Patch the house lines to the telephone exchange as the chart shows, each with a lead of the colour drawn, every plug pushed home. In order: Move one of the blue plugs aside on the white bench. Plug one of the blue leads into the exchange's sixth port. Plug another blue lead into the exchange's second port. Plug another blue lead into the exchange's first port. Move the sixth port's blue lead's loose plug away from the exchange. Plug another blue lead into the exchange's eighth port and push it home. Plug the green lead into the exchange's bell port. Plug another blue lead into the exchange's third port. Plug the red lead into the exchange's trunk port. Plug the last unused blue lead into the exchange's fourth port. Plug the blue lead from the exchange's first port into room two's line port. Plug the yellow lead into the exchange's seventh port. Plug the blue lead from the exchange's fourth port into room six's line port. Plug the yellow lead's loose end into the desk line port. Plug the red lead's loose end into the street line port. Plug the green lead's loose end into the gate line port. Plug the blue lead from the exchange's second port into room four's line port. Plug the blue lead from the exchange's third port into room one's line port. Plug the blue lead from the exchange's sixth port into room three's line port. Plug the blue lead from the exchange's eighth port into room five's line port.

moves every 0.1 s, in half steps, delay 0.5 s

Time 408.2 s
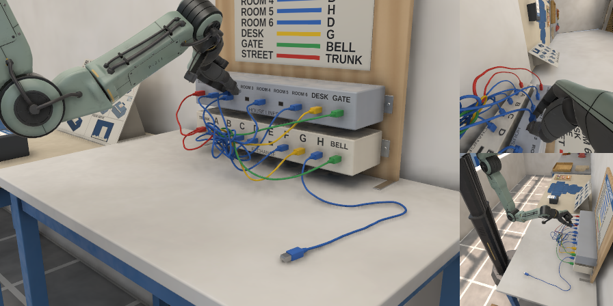C516 R500544536561564547438501578001t520543648i521571650m509554576r487552568e416535448

Rt501505498i501494498
hold
Rm500500501
hold
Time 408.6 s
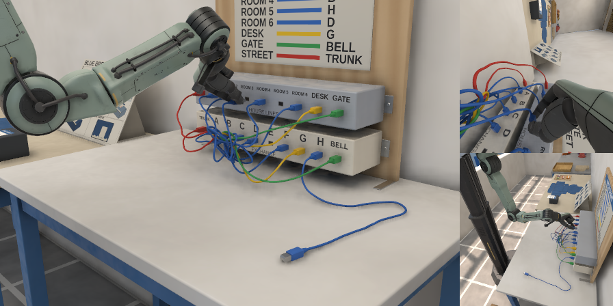C516 R502549538560564547437501578001t520543648i521571650m509554576r487552568e418535449

hold
hold
hold
hold
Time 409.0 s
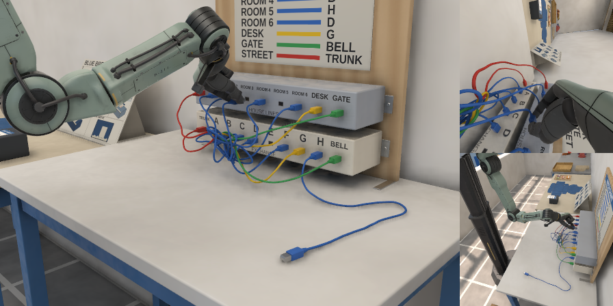C516 R502549538560564547438501578002t519541648i521571650m509554576r487552568e418535449

hold
R500500500500496500500
R502500500500494502500
R504500500498494502500
hold
R504498502500496500500
R504500504500494500500
R506500505
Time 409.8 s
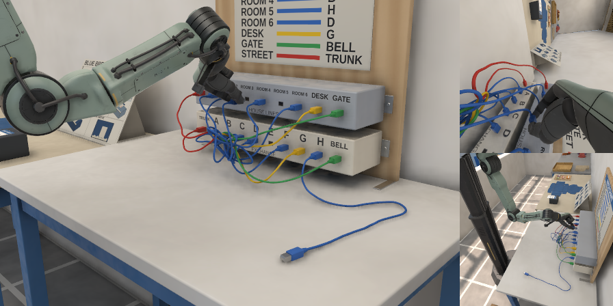C516 R502549538559564548436501577002t519541648i521571650m509554577r487552568e419534449

R507500507
R509500509
R507500509
R507500507
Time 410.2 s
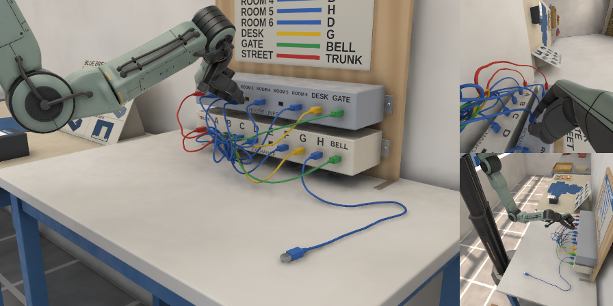C516 R502549538557565550433501574002t519541648i521571650m509554577r487552568e421533450

R507500507
hold
Rt502509498i501493498
Rt502510498i501491498
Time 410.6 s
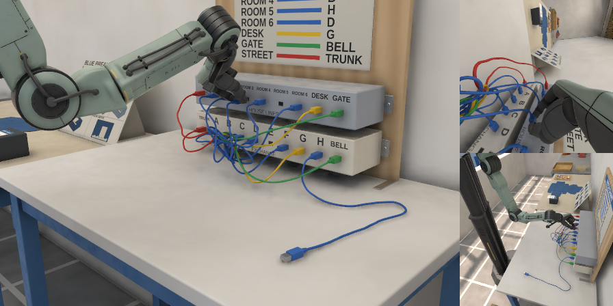C516 R504549540557565551433501574002t519541648i521571650m509554577r487552568e422533451

Rt502512497i502490497m500500499
Rt502513496i502488496
hold
Rt501514496i501487496
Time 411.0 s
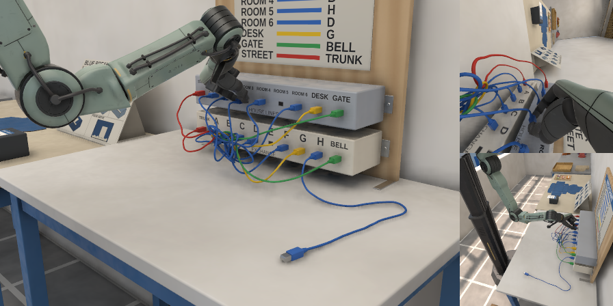C516 R505549541557565551432501574002t520541648i522571650m509554577r487552568e424532452

R502500502i502486495
Rt502514496
hold
hold
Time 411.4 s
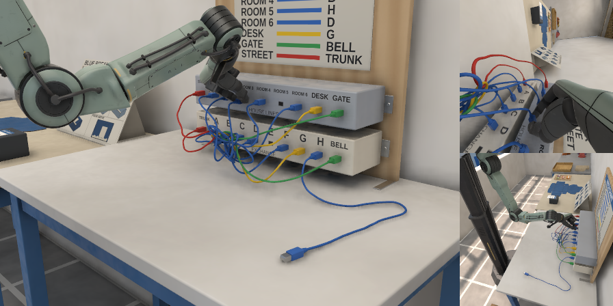C516 R505549541557565551433502574001t520542648i522571650m509554576r487552568e423532452

hold
hold
hold
hold
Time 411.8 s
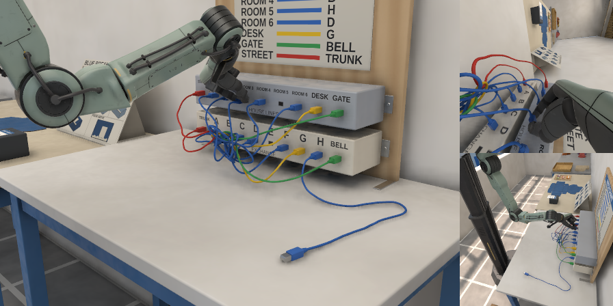C516 R505549541557565551433502574001t520542648i522571650m509554576r487552568e424532452

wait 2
R505502507t503524491i503477491m500500501
R509502511500498500500t505537483i506466483r500500501
R513500513t505538482i507465482
R513500513500498500500i507464482r499500500
R514502518m500501499
R516502520500498500500r500500499
R516504518500496500500
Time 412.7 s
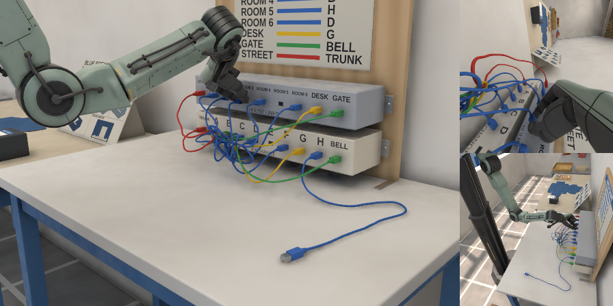C516 R505549542556565551432501573000t520543648i521570650m509553576r487552568e424532453

R513504511500496500500
R507504509500500500500
R503502508502504498500
R501502508502504498500
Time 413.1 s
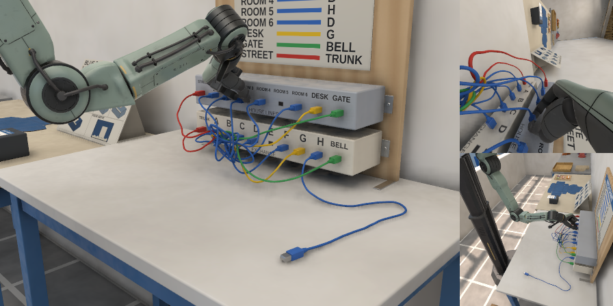C516 R507549543555566551431501572000t521543648i522570650m509554576r486552568e427531454

hold
R503502508500500500500
hold
Rt503529488i505472487
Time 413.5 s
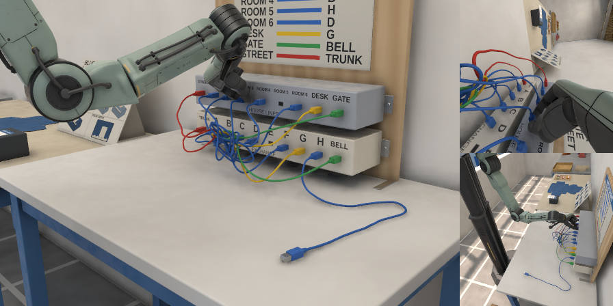C516 R507549543555566552430501572000t521543648i522570650m509554576r486552568e427530454

R502502504t501510497i501490497
R500502502t500499500i501500500
Ri501501500
R500500500
R500500498t501500500i500501500
R498498498t500498500i499503500
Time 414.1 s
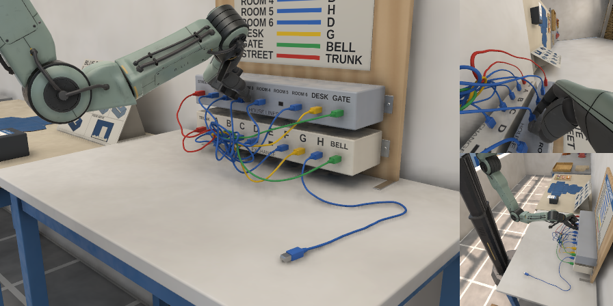C516 R507549543556565551431501573000t520543648i522570650m509554576r486552568e426531454

R491484491t500492500i499507500m500499504r500499503
R486470484t499491500i498509500m500498508r500499506
R480460478500504500500t500494500i499505500m499499508r500499506
R479460472500508502500t500498500m499500507r500499507
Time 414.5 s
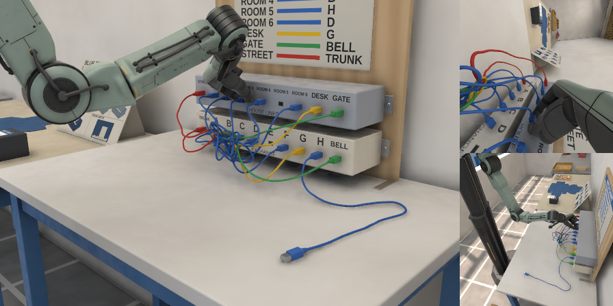C516 R506549543556565551431501573004t520540648i522572650m509554576r486552568e426531454

R482472462500516502500m499501504r500499506
R485486450500526502500m500500503r500498505
R487504434498542504500m500500503
R488518418498558504500
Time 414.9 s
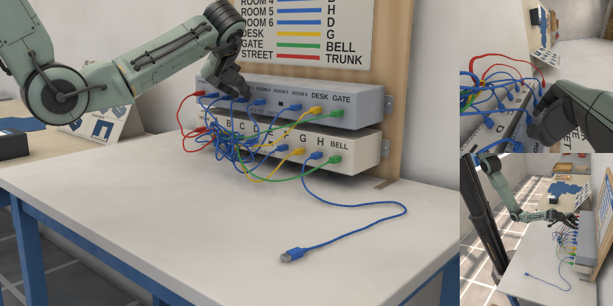C516 R504544540556565551432501573014t520533648i521580650m509553581r486550572e424532452

R489524410500566504500m500500502
R492526407500570504500
R496526405500572504500m500500501
R500526405502572504500
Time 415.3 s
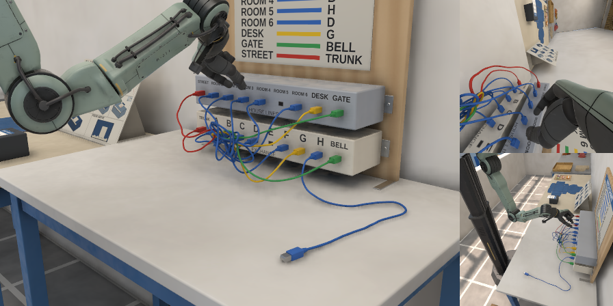C516 R501539530562566541445501583016t520532648i521581650m508553587r487549579e414536446

R505526412502570504500
R509526414502570504500
R513526417502570504500
R517526417502572502500
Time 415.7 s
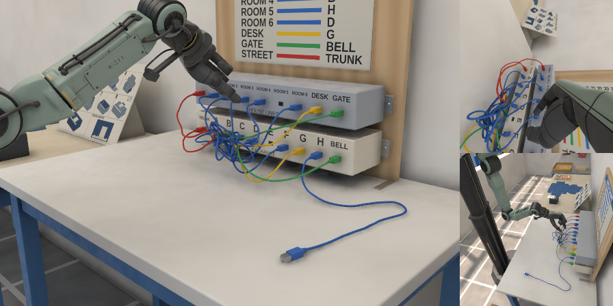C516 R500544511571569511485500599015t520532648i521581650m508553589r486548580e399539439

R521526418502572502500
R522526420502572502500
R526526420504572500500
R530528421504572500500
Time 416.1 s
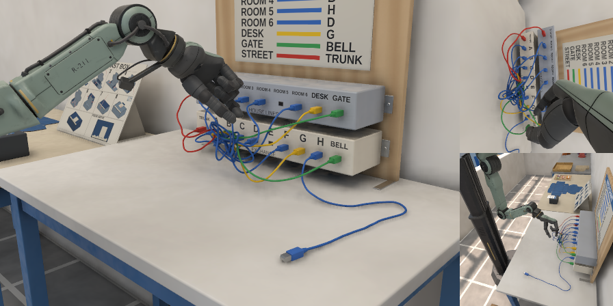C516 R501550489564573475537498593015t520532648i521581650m508553589r486548580e389540433

R532528423502572500500
R534526425502574500500
R538526426504572498500
R542526426504572498500
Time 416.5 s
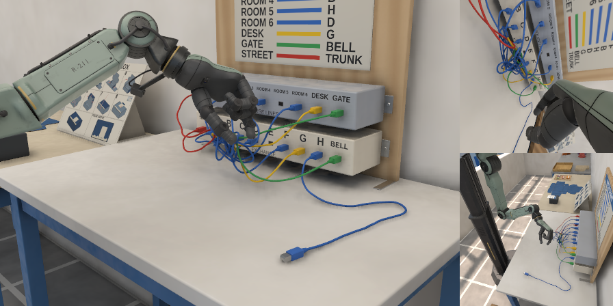C516 R505556468537576446584497554015t520532648i521581650m508553589r486548580e393540436

R544526428502572496500
R545524430502570496500
R545524438502566496500
R542522444502560496500
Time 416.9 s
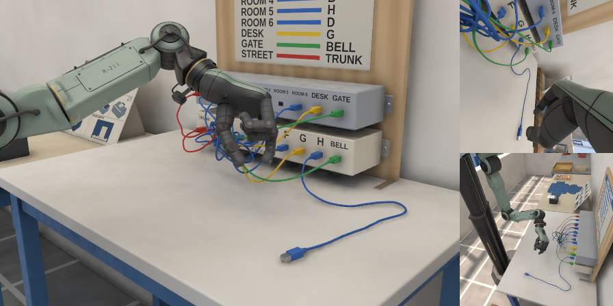C516 R509562452508578438600496509015t520532648i521581650m508553589r486548580e403539441

R537522450500552496500
R533526455500546496500
R526532464500538496500
R516536478500524498500
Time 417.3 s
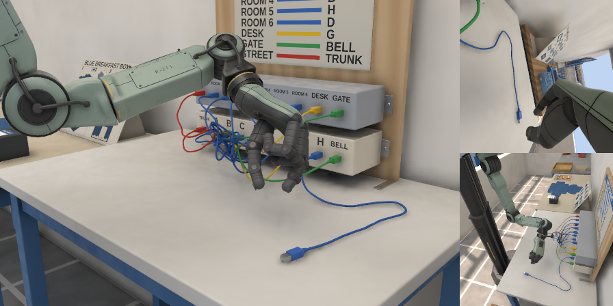C516 R519568435474581447587495450015t520532648i521581650m508553589r486548580e428531448

R507532489500512498500
R502518496
R500504500
hold
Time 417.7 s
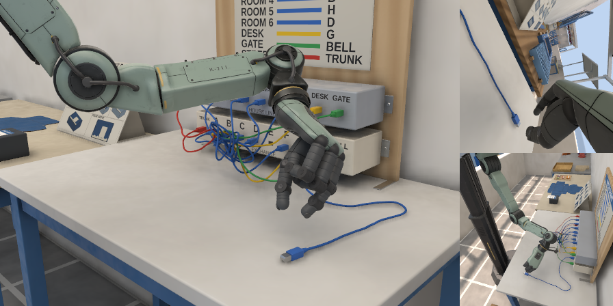C516 R526574425458582461561493421015t520532648i521581650m508553589r486548580e447521448

hold
R494514499
R488528497
R488534497502500500500
